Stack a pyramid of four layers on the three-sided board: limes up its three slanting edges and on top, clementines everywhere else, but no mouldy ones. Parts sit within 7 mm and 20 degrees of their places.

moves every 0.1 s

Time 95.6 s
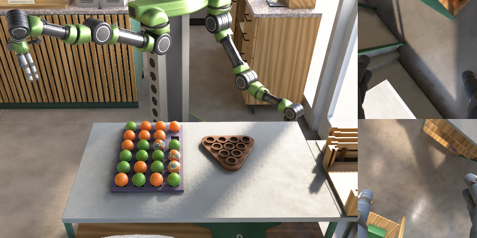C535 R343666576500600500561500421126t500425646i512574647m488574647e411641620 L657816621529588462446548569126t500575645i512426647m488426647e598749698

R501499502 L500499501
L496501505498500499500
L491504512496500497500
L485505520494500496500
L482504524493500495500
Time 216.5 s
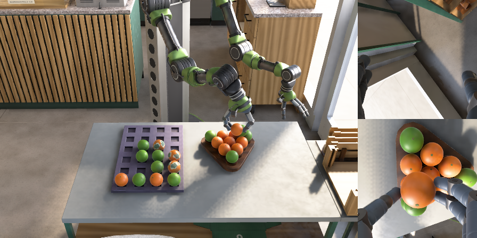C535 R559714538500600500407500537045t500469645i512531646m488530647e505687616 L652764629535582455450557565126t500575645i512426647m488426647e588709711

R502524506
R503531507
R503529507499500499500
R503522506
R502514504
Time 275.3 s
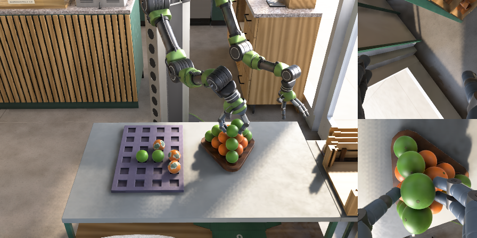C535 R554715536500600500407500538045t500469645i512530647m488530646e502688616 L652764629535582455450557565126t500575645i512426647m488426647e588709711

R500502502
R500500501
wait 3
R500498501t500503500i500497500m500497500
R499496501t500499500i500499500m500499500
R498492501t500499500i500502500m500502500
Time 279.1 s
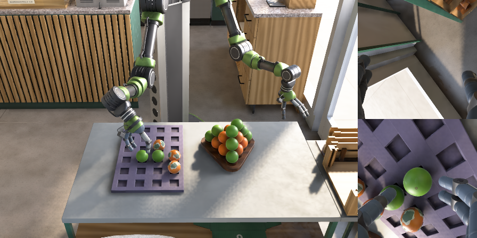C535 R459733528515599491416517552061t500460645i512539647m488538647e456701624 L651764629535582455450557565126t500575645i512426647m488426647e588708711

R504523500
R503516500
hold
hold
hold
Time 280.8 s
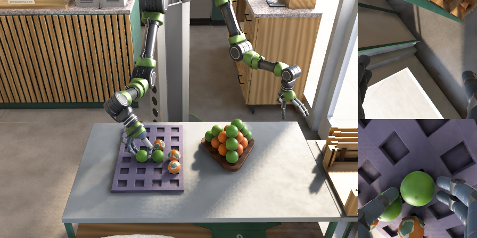C535 R460739528514599491416517552054t500464645i512535647m488535647e457702625 L651764629535582455450557565126t500575645i512426647m488426647e588708711

Rt500505500i500495500m500495500
Rt500505500i500494500m500495500
Rt500505500i500494500m500495500
R500499501t500501500i500498500m500499500
Rt500504499i500496499m500497499
Rt500507498i500495498m500495498
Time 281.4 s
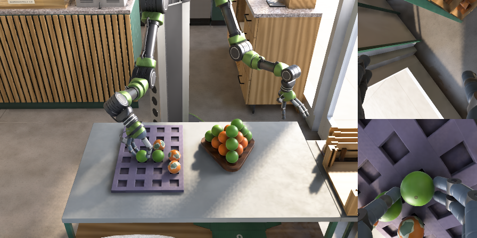C535 R460739528514599491416517552045t500469646i512531647m488530647e457702625 L651764629535582455450557565126t500575645i512426647m488426647e588708711

R501497501
R503490502498499500500t500507499i500494499m500494499
R506480503497496500500
R512470506494490500500
R519463508491485499500
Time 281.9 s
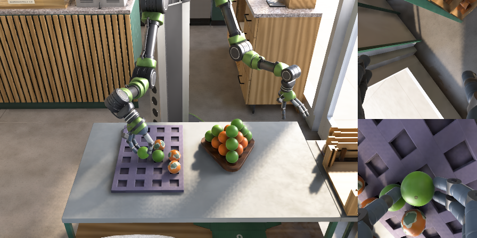C535 R462733529515598488413519547043t500470645i512530647m488529646e458702625 L651764629535582455450557565126t500575645i512426647m488426647e588708711

R530459511488481499500
R540459513487479499500
R548462516486479499500
R552466517487479499500
R555470518486478499500
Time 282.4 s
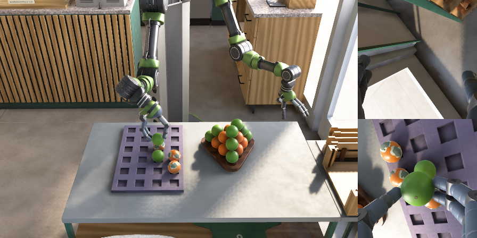C535 R479718533521595475405525517043t500470645i512530647m488529646e462705628 L651764629535582455450557565126t500575645i512426647m488426647e588708711

R557473518487478499500
R558476519487478499500
R559477518487478499500
R560478519486478498500
R560479519486479498500
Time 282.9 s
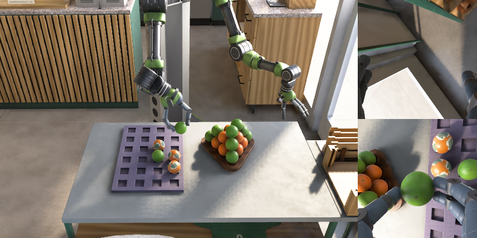C535 R503709539530589466405526483043t500470645i512530647m488529646e469707630 L651764629535582455450557565126t500575645i512426647m488426647e588708711

R560480519486479498500
R560482518487479499500
R560484518487478499500
R560485518487478499500
R557488518486478499500
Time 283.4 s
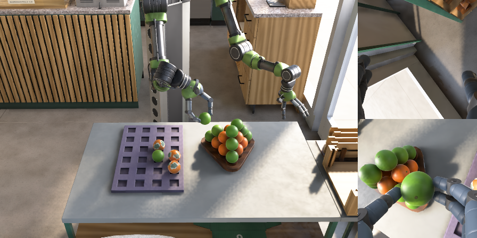C535 R527703546542582461415521452043t500470645i512530647m488529646e477707631 L651764629535582455450557565126t500575645i512426647m488426647e588708711

R553492517486479499500
R545498515488481499500
R537502512490484499500
R524502508494489499500
hold
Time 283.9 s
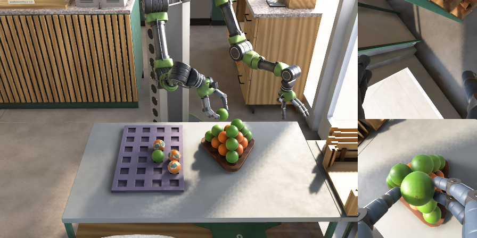C535 R542702550551576460427514433043t500470645i512530647m488529646e483707632 L651764629535582455450557565126t500575645i512426647m488426647e588708711

hold
hold
hold
R501513500
R503526499
R504534499
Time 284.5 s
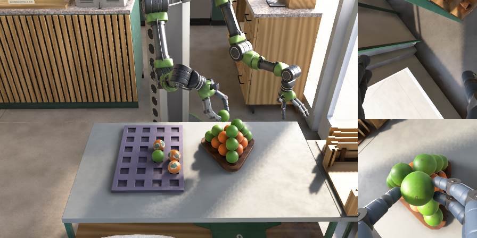C535 R544704550553575461429513431043t500470645i512530647m488529646e483708633 L651764629535582455450557565126t500575645i512426647m488426647e588708711

R504531499
R503524500
R502515500
hold
R500503501
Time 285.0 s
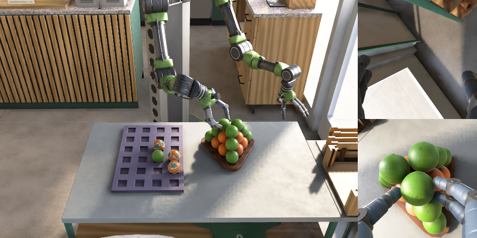C535 R545715550553575461429513431043t500470645i512530647m488529646e483709636 L651764629535582455450557565126t500575645i512426647m488426647e588708711

R500501501
hold
hold
hold
hold
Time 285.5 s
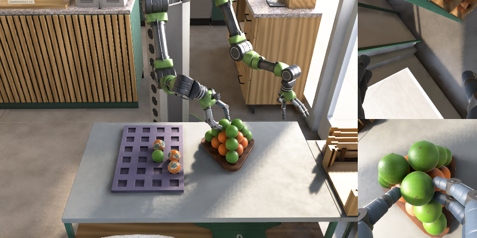C535 R545715549553575461429513431043t500470645i512530647m488529646e483710636 L651764629535582455450557565126t500575645i512426647m488426647e588708711

hold
R499500501
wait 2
R499499501t500503499i500497499m500498499
R499497501t500501500i500500501m500501500
R497494501t500498500i500502500m500502500
R493489501t500497500i500503500m500503500
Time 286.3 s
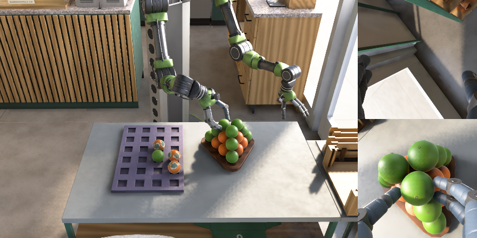C535 R545715550553575461429513431045t500469646i512531647m488530646e483710636 L652764629535582455450557565126t500575645i512426647m488426647e588708711

R485482500498502502500t500496500i500504499m500504500
R477477498497503503500t500493500i500507500m500507500
R464478494496505504500
R451484490496505505500i500504500
R442494485496505505500
